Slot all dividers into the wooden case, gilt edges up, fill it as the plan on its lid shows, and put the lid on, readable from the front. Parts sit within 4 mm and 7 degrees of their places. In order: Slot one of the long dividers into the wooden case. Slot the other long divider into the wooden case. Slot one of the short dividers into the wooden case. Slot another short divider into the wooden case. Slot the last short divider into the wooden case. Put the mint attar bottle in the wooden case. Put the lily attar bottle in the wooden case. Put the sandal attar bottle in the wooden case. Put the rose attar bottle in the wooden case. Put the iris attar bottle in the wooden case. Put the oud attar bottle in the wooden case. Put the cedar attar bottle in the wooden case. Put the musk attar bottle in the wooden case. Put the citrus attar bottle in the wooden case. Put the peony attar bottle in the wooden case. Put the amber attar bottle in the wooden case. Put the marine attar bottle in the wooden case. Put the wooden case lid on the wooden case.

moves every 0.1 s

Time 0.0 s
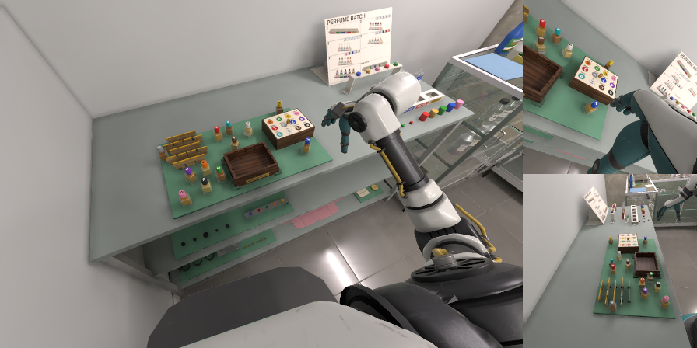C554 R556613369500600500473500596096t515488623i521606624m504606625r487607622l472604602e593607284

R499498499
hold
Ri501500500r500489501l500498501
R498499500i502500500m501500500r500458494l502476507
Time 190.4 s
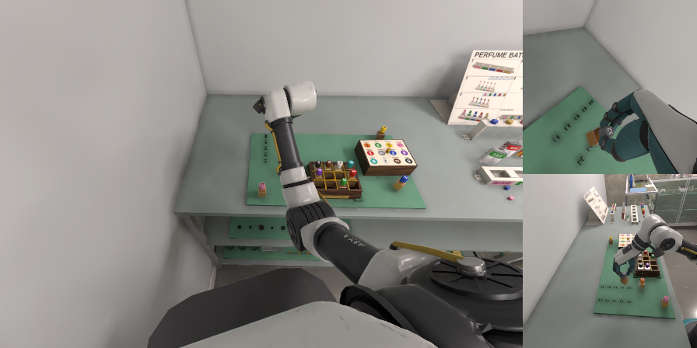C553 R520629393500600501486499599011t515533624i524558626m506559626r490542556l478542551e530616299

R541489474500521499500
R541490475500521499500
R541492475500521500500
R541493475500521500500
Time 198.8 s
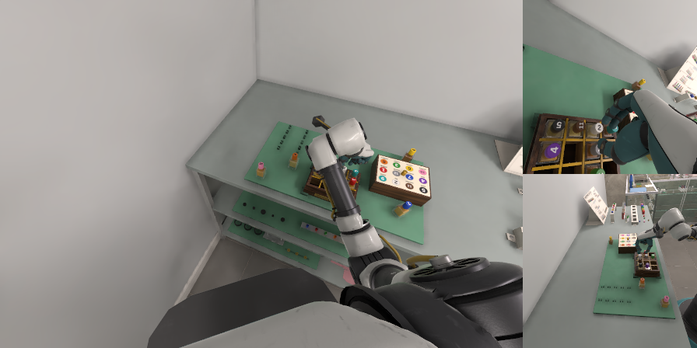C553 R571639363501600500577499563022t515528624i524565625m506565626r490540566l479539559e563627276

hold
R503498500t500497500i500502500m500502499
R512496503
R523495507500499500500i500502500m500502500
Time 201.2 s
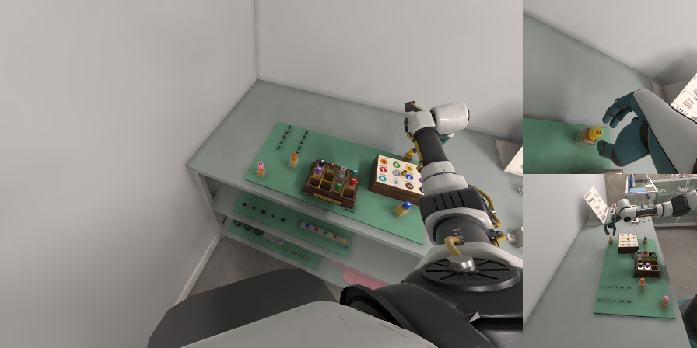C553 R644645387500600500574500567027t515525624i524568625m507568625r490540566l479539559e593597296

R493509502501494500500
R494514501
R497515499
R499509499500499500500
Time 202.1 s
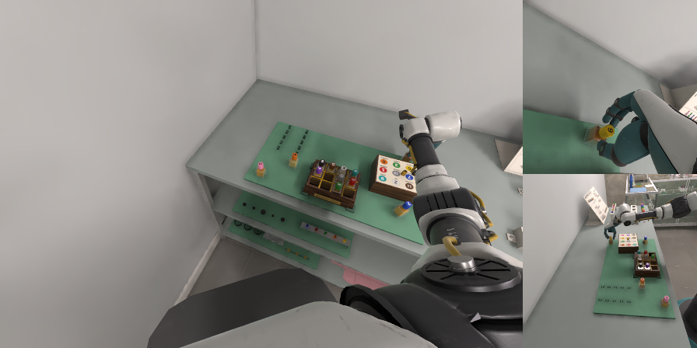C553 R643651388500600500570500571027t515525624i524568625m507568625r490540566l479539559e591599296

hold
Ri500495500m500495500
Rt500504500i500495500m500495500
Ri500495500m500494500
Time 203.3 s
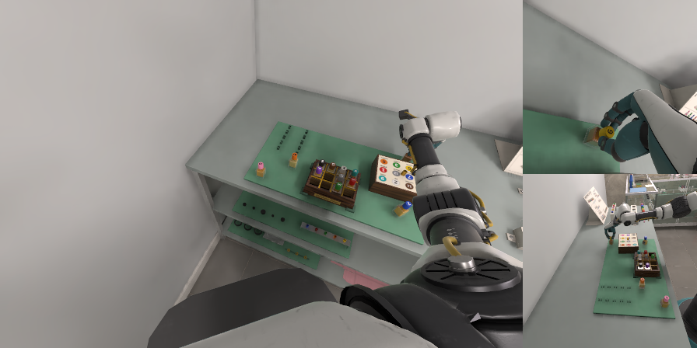C553 R643651388500600500570500571012t515532624i524558625m506559626r490540563l479540556e591598296

R499484499t500508498r500500497l500500498
R498475498r500500497l500500498
R496467497
R488463493500499500500t500509498i499496499m500495498r500501497l500501498
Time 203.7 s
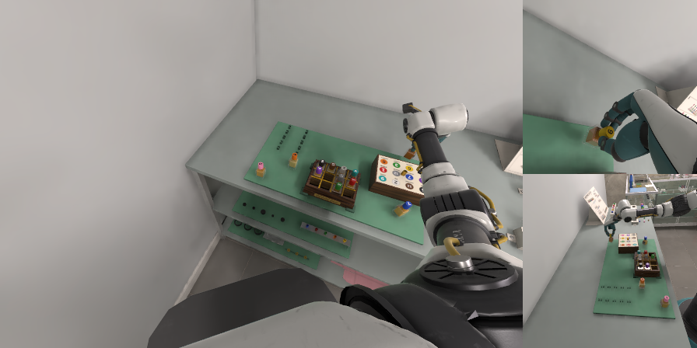C553 R642644387500600500570500571012t515532624i524558625m506559626r490540559l479540554e594597294

R475463489501498500500t500510497l500501498
R463468483500497500500t500511496i499495498m500494497
R455473480500497500500r500501499l500501499
R450478478500497500500
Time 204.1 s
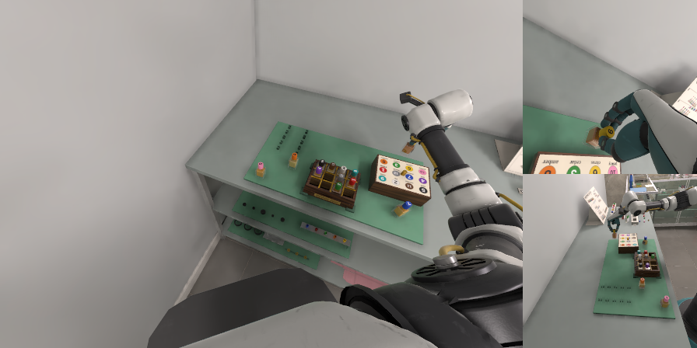C553 R630631383501600501568499573011t515532624i523558625m506559626r490541557l478541552e604595283

R448483478t500511497r499501499
R446486478500497500500
R447489478
R447491478500497501500r500502499
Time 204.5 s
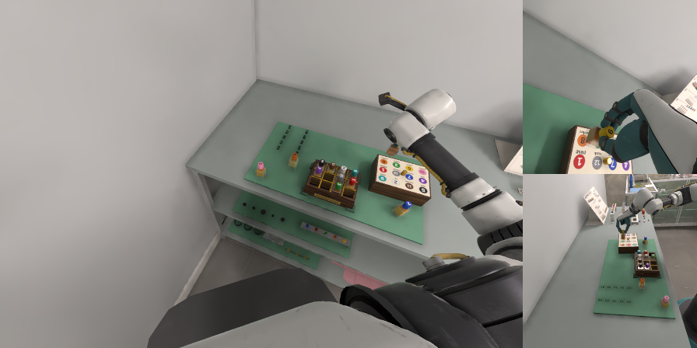C553 R610626374502600502565498576011t515532624i523557625m506559625r490542556l478542551e610591276

R446492478500497501500
R445494478
R445496478500498500500
R445498479500497500500
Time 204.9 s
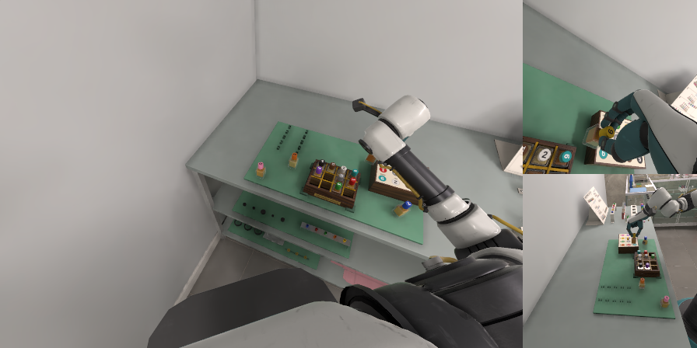C553 R589624366501600502563498578011t515532624i523557625m506559626r490543556l478542551e602603274

R446500479499497500500
R447504479499498500500
R446508478500498500500
R450514479500497500500
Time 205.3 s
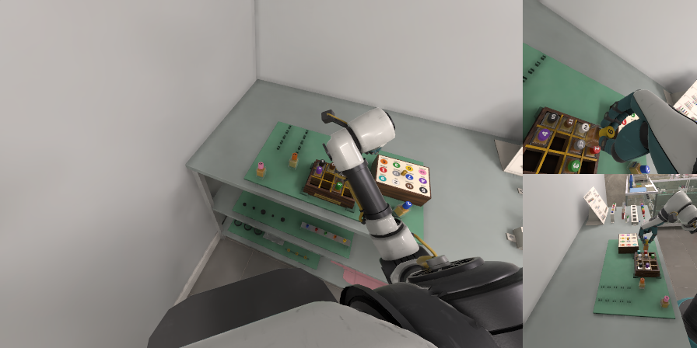C553 R569626357501600502560497580011t515532624i523557625m506559626r490543556l478542551e573624274

R457519482500497500500
R470524487
R484526493500499500500
R495520498500499500500
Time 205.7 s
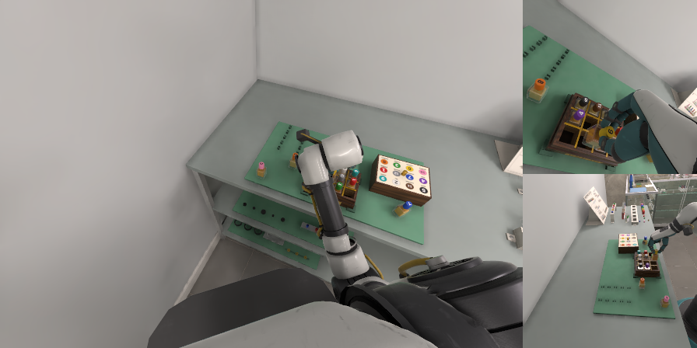C553 R557635353501600503558497581011t515532624i523557625m506559626r490543556l478542551e553632266

R499510499
hold
hold
hold
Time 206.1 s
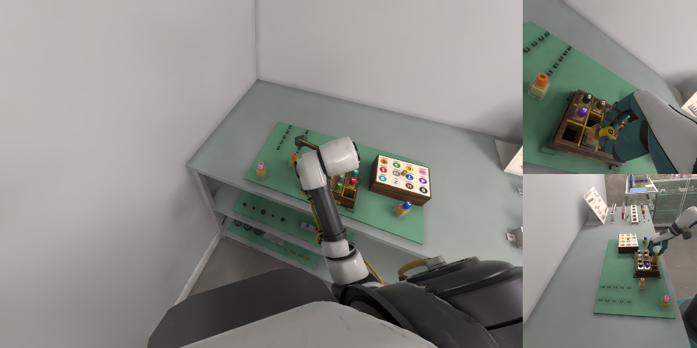C553 R556638352501600502557497582011t515532624i523557625m506559626r490543556l478542551e552633264

hold
R499500502499496497500
R499503503497493495500
R499507502498494496500
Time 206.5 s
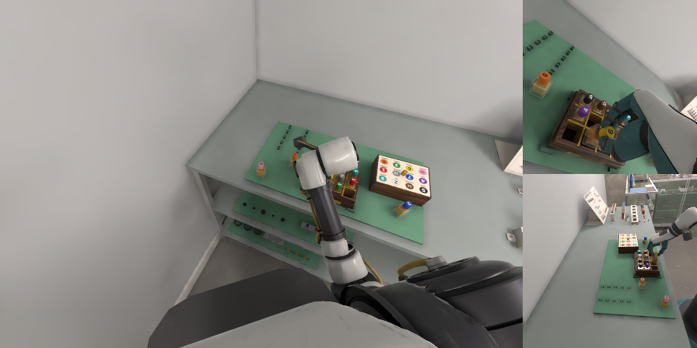C553 R556638353504600501553497584011t515532624i523557625m506559626r490543556l478542551e552633265

R499510501
R499516500500499500500
R499520499
R499519499
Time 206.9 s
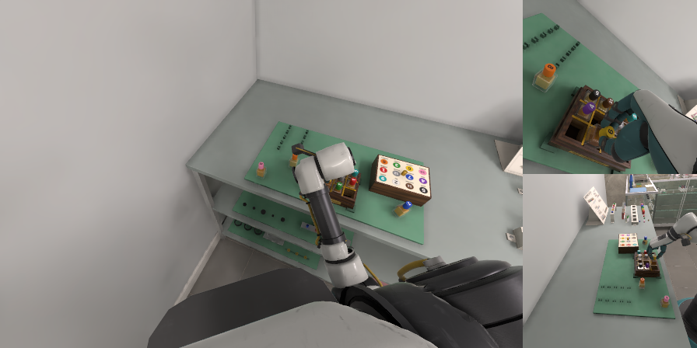C553 R557644353505600500551497586011t515532624i523557625m506559626r490543556l478542551e552633262

R499516499
R498509500
hold
hold
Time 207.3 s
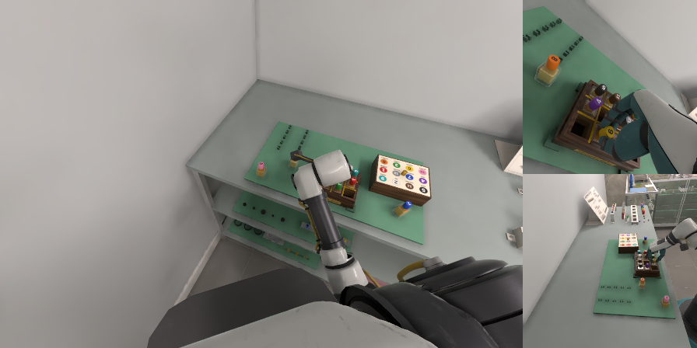C553 R556649353505600500551497586011t515532624i523557625m506559626r490543556l478542551e552634259

hold
Rt500506499i500498500m500497499
Rt499500500i500499500m500499500
Rt500498500i500502500m500502500
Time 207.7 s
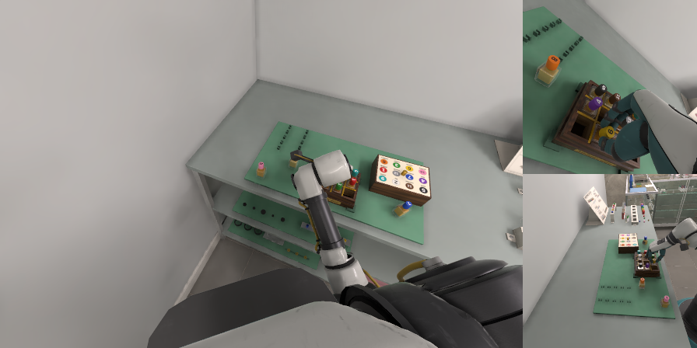C553 R556649353505600500551497586012t515532624i524558625m506560626r490543556l478542551e552634259

Rt500496500i500504500m500504500
Ri500504500
hold
Rt501500500i500503500m500503500r500499502l500499501
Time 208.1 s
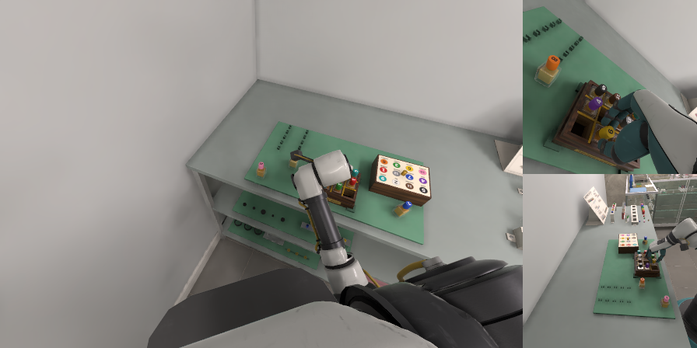C553 R556649353505600500551497586020t515528624i524562625m506563626r490543556l478542551e552634259

Rt500501500i500503500r500498506l501498505
Rr500499504l500499503
Rm500500499r500497504l501498504
R499494499r500498504l501498503
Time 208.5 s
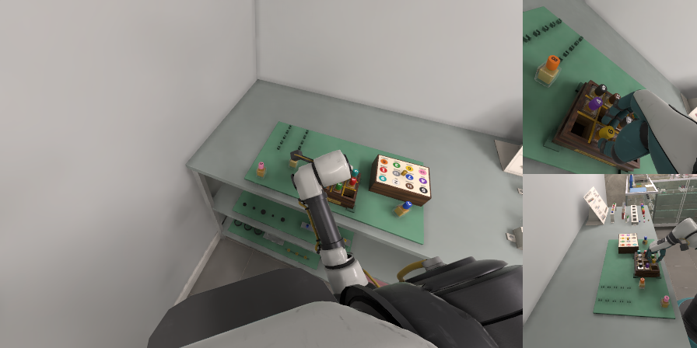C553 R556649353505600500551497586021t515529624i524565625m506565625r490540562l479539556e552634259

R499486499500499500500
R498480500500494500500l500500502
R497480501499488500500r500500502
R493481502499483500500
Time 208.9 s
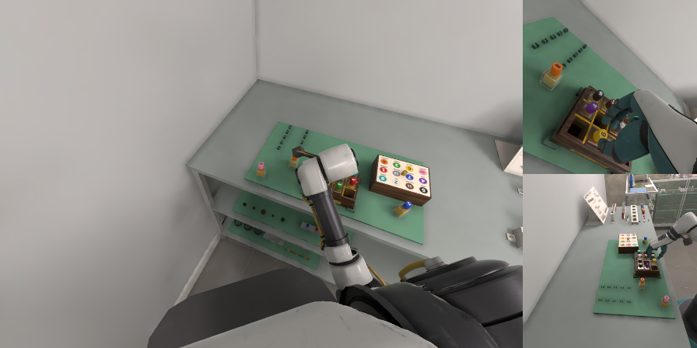C553 R556643354505600500542498591021t515529624i524565625m506565625r490540565l479539559e555633261

R489482503499480500500r500501501l500501501
R484484505499479501500r500501501
R478487507499479501500
R474490508499480501500
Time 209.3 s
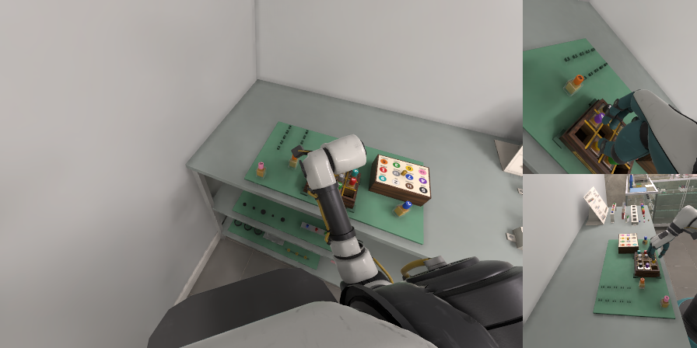C553 R549637356504600500515499599021t515529624i524565625m506565625r490540566l478539559e557632265

R472493509499480501500
R471495509499479501500
R471497510499479501500
R470498510500480501500
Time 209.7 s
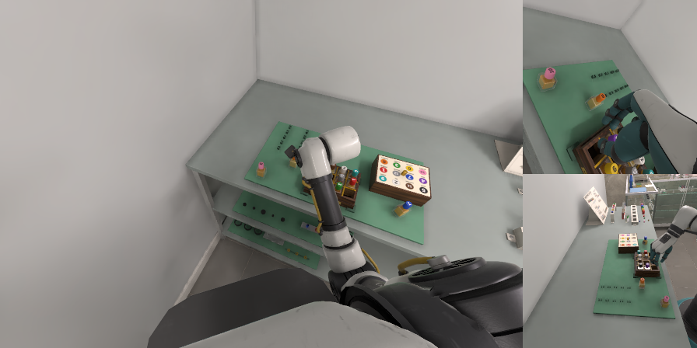C553 R538636360503600500487501599021t515529624i524565625m506565625r490540566l478539559e552631270

R471500509500480501500
R471501509500479501500
R471501509499480500500
R471502509499480500500
